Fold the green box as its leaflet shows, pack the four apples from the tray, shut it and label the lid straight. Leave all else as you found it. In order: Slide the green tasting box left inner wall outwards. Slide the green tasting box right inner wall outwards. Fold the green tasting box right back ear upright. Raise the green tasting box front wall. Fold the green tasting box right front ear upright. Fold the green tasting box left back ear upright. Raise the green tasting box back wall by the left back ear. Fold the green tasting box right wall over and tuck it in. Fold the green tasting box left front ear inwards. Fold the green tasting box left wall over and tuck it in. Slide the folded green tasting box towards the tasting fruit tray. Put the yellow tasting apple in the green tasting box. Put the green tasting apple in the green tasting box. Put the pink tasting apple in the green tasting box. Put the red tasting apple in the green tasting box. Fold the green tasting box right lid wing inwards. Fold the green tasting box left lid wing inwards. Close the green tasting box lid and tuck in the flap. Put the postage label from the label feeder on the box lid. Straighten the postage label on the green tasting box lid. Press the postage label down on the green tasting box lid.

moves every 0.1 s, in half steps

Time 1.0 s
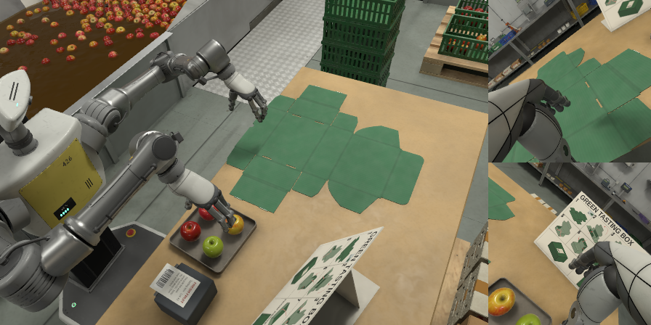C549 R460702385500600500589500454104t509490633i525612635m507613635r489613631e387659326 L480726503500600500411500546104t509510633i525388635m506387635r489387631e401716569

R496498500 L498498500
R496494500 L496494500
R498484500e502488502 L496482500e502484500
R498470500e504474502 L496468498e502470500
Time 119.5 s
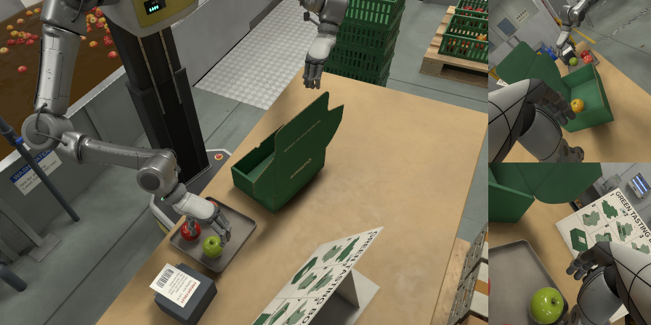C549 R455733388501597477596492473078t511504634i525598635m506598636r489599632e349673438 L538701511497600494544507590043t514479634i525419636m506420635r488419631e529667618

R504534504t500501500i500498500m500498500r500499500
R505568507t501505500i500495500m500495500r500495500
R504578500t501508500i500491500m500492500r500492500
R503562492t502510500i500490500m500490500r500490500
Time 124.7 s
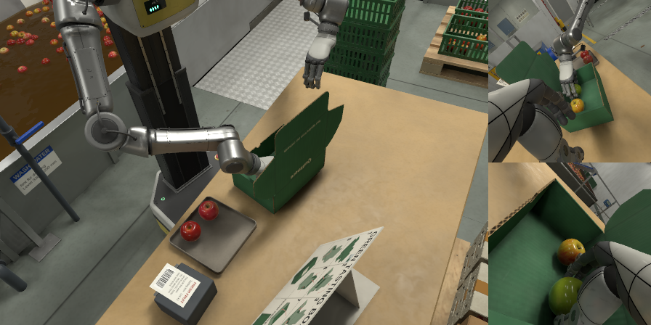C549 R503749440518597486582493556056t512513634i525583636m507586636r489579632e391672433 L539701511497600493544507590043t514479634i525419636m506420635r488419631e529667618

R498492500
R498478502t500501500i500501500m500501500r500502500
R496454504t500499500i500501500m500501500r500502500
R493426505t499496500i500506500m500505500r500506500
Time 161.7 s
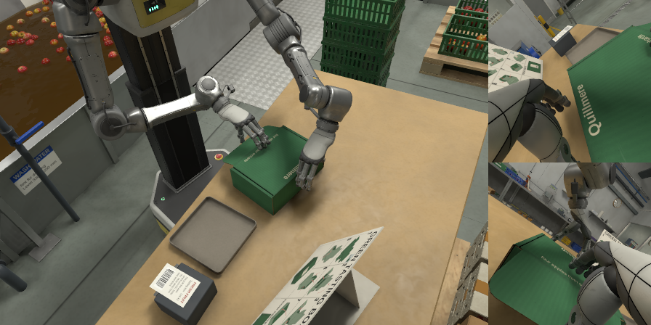C549 R486735477531590470565456438104t509492633i525613635m506613635r488613631e373699474 L530735441502600498558500582104t509510633i525388635m506387636r489387632e515674541

L498502504
hold
hold
hold
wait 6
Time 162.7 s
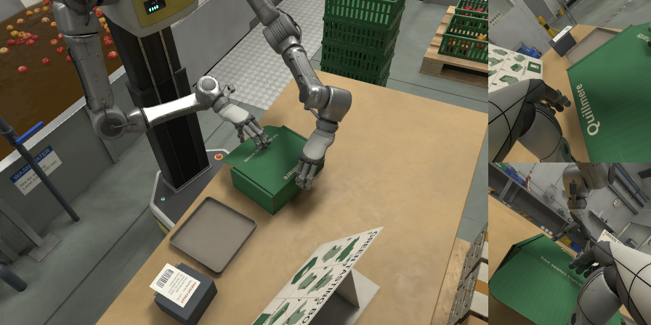C549 R486734477531590470565456438104t509492633i525613635m506613635r488613631e373699474 L530735441502600498558501582104t509510633i525388635m506387636r489387632e514675541

R500498498 L494500501
R502496496500502500500 L488502503500502500500
R503494494498502498500 L483504504
R505492492495502493500 L485502505500502500500
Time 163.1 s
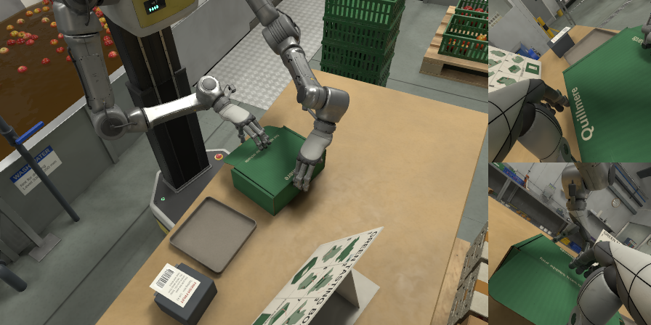C549 R487734476532590469564456438104t509491633i525613635m506613635r488613631e373699475 L528736441502600498559501581104t509511633i525388635m506387636r489387632e514675542

R507490489489500487500 L489502505500502500500
R513486487484500482500 L494500503
R518482484483500484500e516496481
R522476478489500489500 Lt500498501i501499500
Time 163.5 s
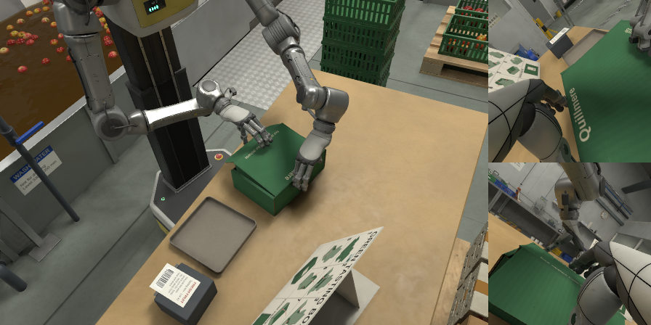C549 R490731473540583461559444442104t509488632i525613635m506613635r488613631e374698473 L528736441503600497560501580104t509511633i524388635m506387636r489387632e514675542

R529468471496500496500
R533464467504500502500
R538462464506500505500
R540466462506500505500e541488474
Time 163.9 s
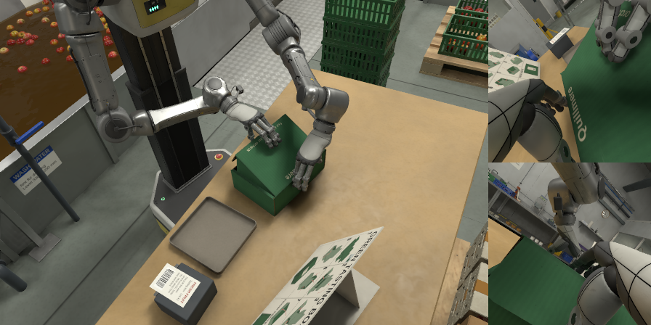C549 R497724466538585463561447441104t509490632i525613635m506613635r488613631e379697469 L528736441502600498560501580104t509510633i524387635m506387636r489387632e514676542

R540472460500500500500e539486472 Li502500500
R540478460491500493500e535488475
R538484462485500486500e528490479
R529488471487500487500e522490482 Lt500498501
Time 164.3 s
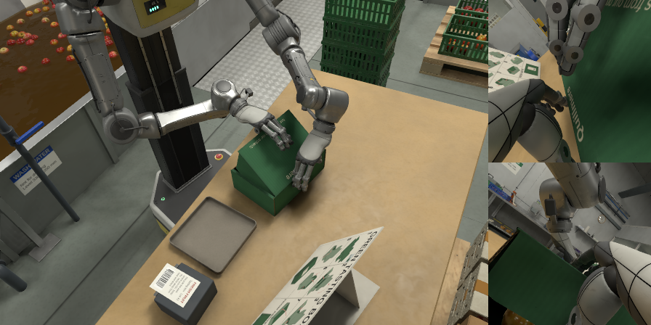C549 R505720458542580458558441444104t509491633i525613635m506613635r488613631e386695465 L528736441502600497559501580104t509511633i525388635m506387636r489387632e514676542

R496494502496500496500e498498498
R462496534506500505500e477508514
R447492553513500511500e468512521 Li501500500
R447484553517500516500
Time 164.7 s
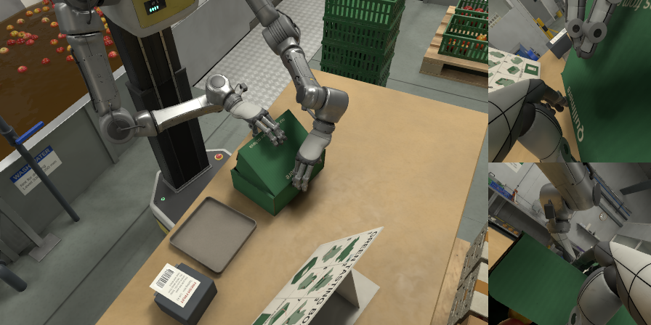C549 R499719464539584462560446441104t509492633i525613635m506613635r488613631e382696466 L527736441502600498559501581104t509509633i525388635m506387636r489387632e514676542

R451476549518500520500
R457474544518500520500
R471482529513500513500t500497500
Rt499496500
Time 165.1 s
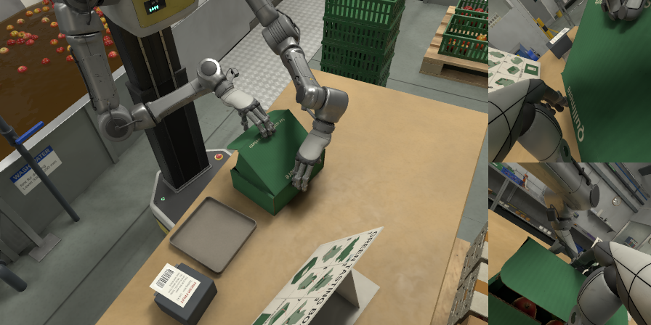C549 R491715472530591472565459436104t509492633i525613635m506614635r488613631e379698471 L527736442502600498559501581104t509509633i525388635m506387636r489387632e513676542

hold
Lt500501500i501499500
R498496502500500502500t501504501i500495501r500499500
R498482504502496504500t501508501i500492501r500495500e509496487
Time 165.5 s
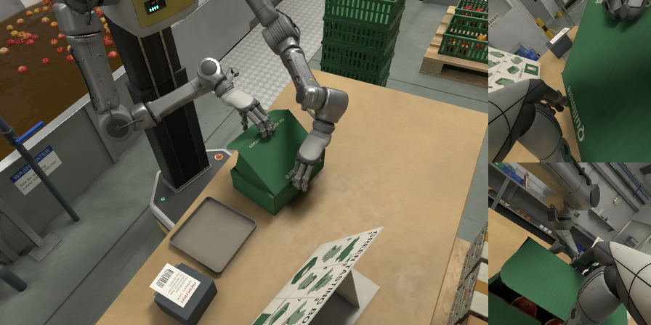C549 R491715472529592472566460436104t509492634i525611635m506613635r488612631e379698472 L527736442502600498559501581104t509510633i525388635m506387636r489387632e513676542

R498468504505492507500t502510501i500498501r500492500e512494481
R496462504507492507500t502510500i500501500r500490500e514492481 Li500499500
R496462504507492507500t502509500r500490500
R496464504505492507500t500501500i500497500m500497500r500501500
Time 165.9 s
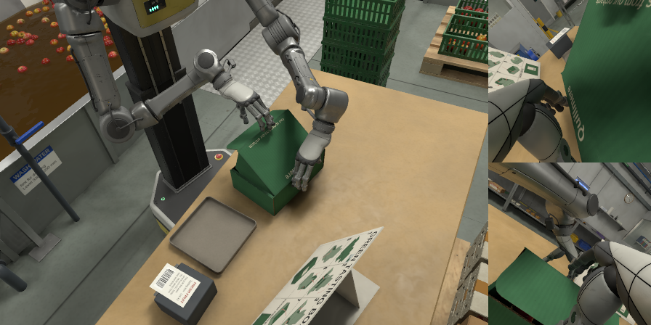C549 R490707473526594478571466439090t511505634i525609635m506613635r488600631e382697468 L527736441502600498559501581104t509509633i525388635m506387636r489387632e513676542

R498466502505492507500t500512500i499488501m500491500r500501500 Lt500501500
R500474498505492507500t500502500i500498500m500497500r500497500
R504482496503492506500t500502499i500498499m500497500r500496500
R509490493504492504500i500498499m500496500r500495500
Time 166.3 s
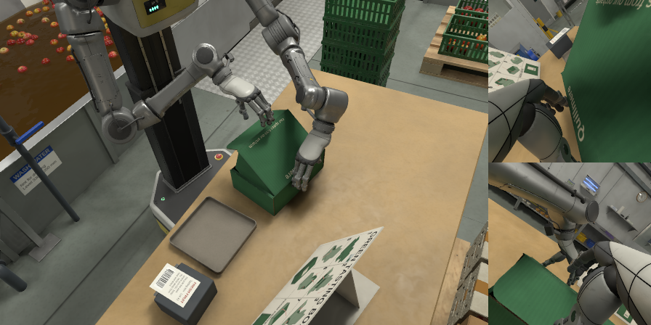C549 R491703472522596483576472442081t512508634i525603635m506607635r488599632e384695466 L527736441502600498559501581104t509510633i525388635m506387636r489387632e513676542

R511496491504494502500i500492500m500491500r500496500
R511500489502494502500m500490500r500496500
R511502489502494502500i500495500m500495500
R511506489500494500500i500497500m500495500 Li500498499
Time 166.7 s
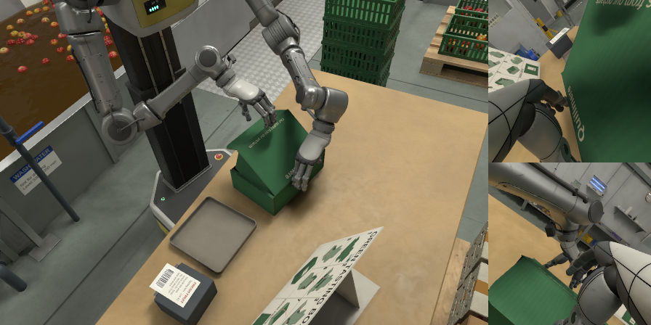C549 R494703470521597486579474445072t512508634i525595635m506597635r488595632e386694463 L527736441502600498559501581104t509510633i525388635m506387636r489387632e513676542

R511512487498494498500t500509500i500496500m500498500
R513526487493496491500t501520499i500491500m500494500e485496488
R514536485489500485500t500498500i500499500m500498500e476500496 Li500497499
R514540485491500485500i500503500
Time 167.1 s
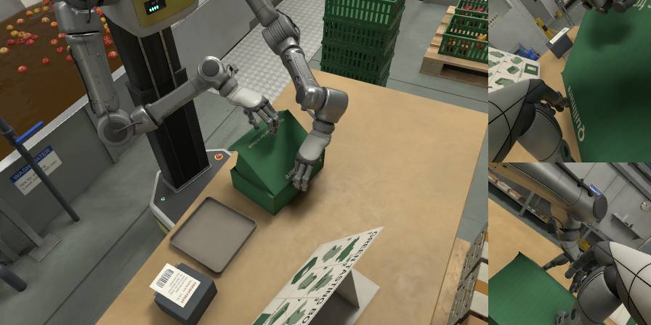C549 R497709466528594481578466448060t513515634i525590636m506593635r488595632e383693461 L527736441502600498559501581104t509510633i524389635m506387636r489387632e513676542

R518540484t498488500
R522536480502500502500t499494500i500502500 Li501497499
R524532476507500511500
R518532482509500513500
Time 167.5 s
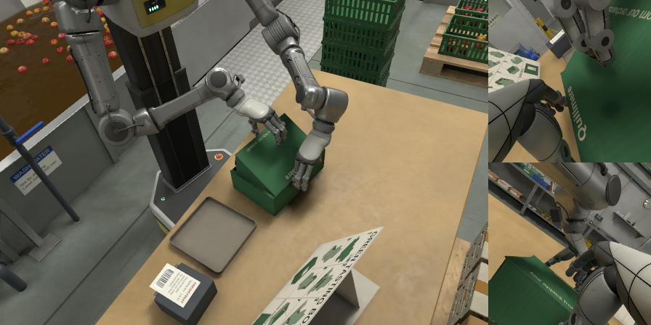C549 R502717463525595484580470447076t511502633i525594636m506593635r488595632e385693460 L528736441502600498559501581104t509510633i524387635m506387636r489387632e513676542

R509532491507500511500t501504501
R496532500t501507501e500500496
R489532507498500498500t501509501
R485532511497500494500t502511501 Li502499500
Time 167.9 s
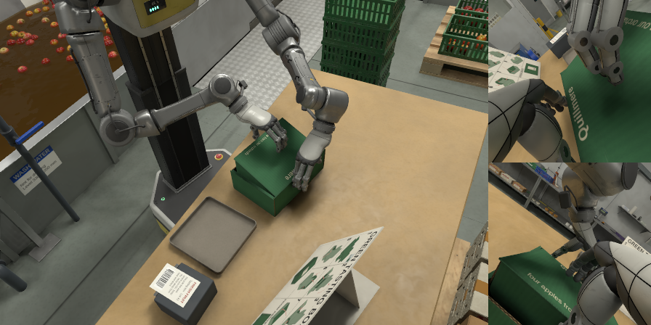C549 R501724463522596485580473447075t511502634i525594636m506593635r488595632e385693460 L528736441502600498559501581104t509510633i524387634m506387636r489387632e514676542

R485530511497498494500t502511501
R491520507t502511500
R498508504498500498500t502510500 Li502499500
R500500500t502509500
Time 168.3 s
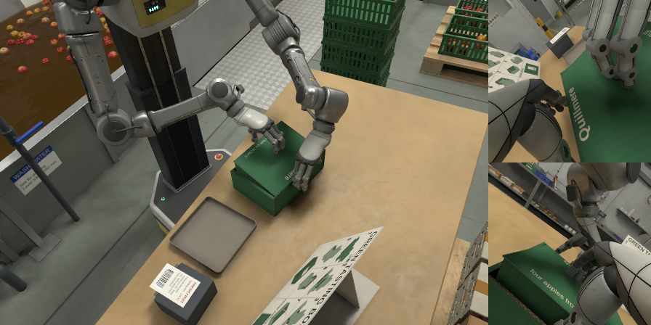C549 R499727465524596484580471447071t511506634i525594636m506593635r488595632e382695463 L528736441502600498559501581104t509510633i524387635m506387636r489387632e514676542

Rt502509500
R500498500500500502500 Li502500500
R498498504507500513500t502509500 Li503500500
R497500510516500524500
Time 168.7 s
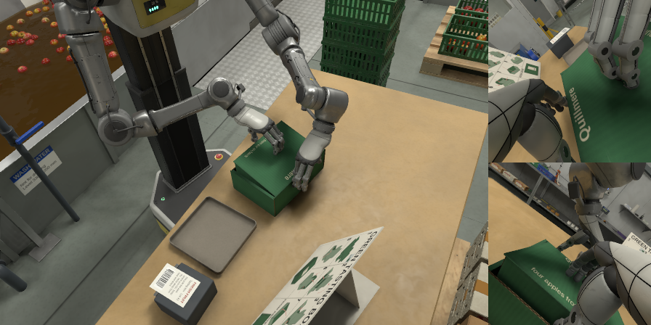C549 R499727465518597488581478446069t512509634i525594636m506594635r488594632e383694462 L528736441502600497559501581104t509510633i525388635m506387636r489387632e514676542

R495500512521498530500t501508500e542486480
R495506512523498532500e546484478
R497512510521498534500t501505500m501497500
R497518508519500532500t500503500m501496500
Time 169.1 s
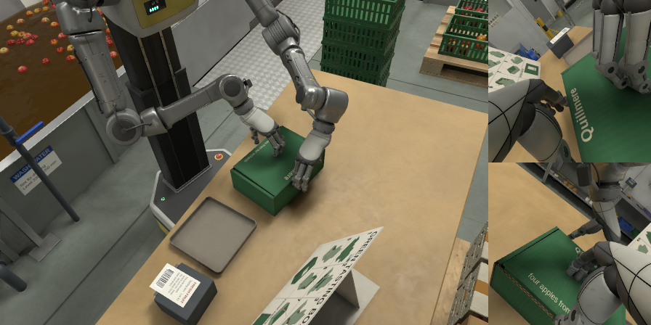C549 R497729467496600502584504446064t513515634i525594636m506595635r488594632e391692459 L527736441502600498559501581104t509510633i526388635m506387636r489387632e513676542

R497512506514500521500t499497500i500499500m501496500
R496500504t499494500m501497500 Li501499500
R496474504t499494500
R498448502m500501500 Li500499500
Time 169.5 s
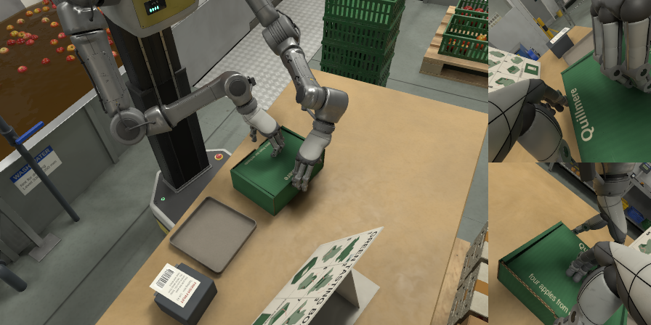C549 R497727468490599507583512446067t512510634i525594636m507592635r488594632e395691459 L528736441502600498559501581104t509510633i526388635m506387636r489387632e513676542

R500430502t500498500
R500432502
R498456502e516486485
Re509490489
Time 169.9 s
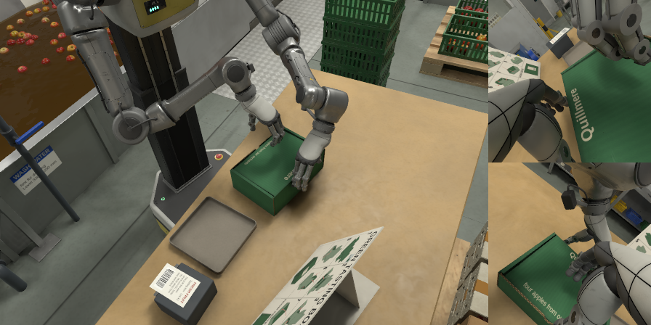C549 R497716468490599507583512446069t512509634i525594636m507593635r488594632e398689457 L527736441502600498559501581104t509510633i525387635m506387636r489387632e513676542

R498496500
hold
hold
hold
R500500502 Li500499500
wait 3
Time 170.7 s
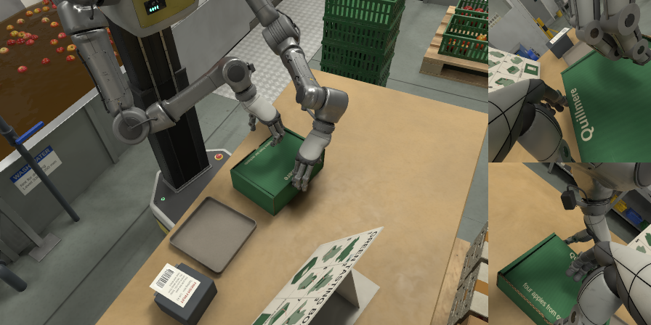C549 R497716468490599507583512446069t512509634i525594636m507594635r488594632e399689456 L527736442502600498559501581104t509510633i525387635m506387636r489387632e513676542

R498478502t501504500i500497500m500497500r500497500 L498478502t501494501i500505501m500503500r500503500
R494460495498494500500t501505500i500496500m500495500r500495500 L498456504t501491501i500508501m500507500r500507500
R477462474496472500500t501505500i500496500 L507434515500496500500t502489501i500510501m500510500r500509500
R457478445492450501500t500500501i500501500m499500500r500496500 L515428532498488502500t502490500i500510500m500510500r500510500
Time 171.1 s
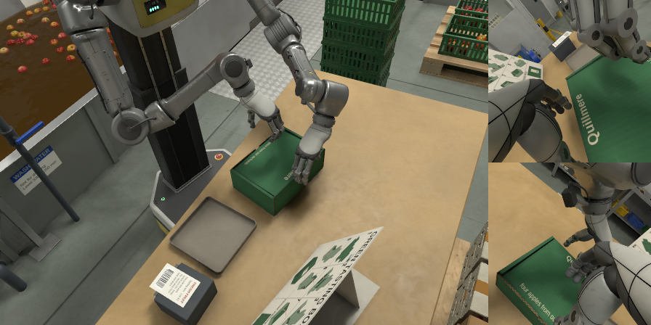C549 R495711466489599505587512452060t512513634i525590636m507589635r488590632e398687452 L528729443502600497558501581090t510501634i525396636m506394635r489394632e515676545

R441492424488434501500t500508500i500496500m499498500r500497500 L528438557496480504500t502491500i500510500m500510500r500510500
R434502415488426501500t500501500i500499500r500499500 L540454580495474508500t500496500i500501500m500502500r500505500
R432506413488422501500t500503499i500498500m500498500r500499500 L549464593495468508500t501481499i500509500m500507499r500505500
R432508413488420501500t500498500i500499500m500499500 L549466595495468508500t500499500i500501500m500502500r500501500
